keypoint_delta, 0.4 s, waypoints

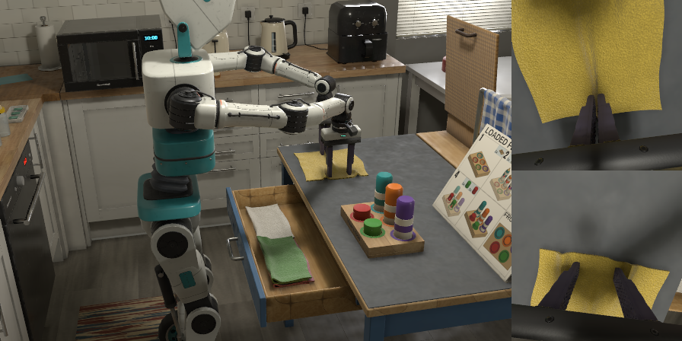R 268 900 1917, 0 100 7, -98 1 -18, 60. L 234 900 2108, 0 100 0, -98 0 -18, 5. Base. Camera 1776, -1 42 91, 100 3 0

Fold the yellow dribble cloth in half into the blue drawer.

R499493500504501501495500499 L500501500496500499505500501 B500500500
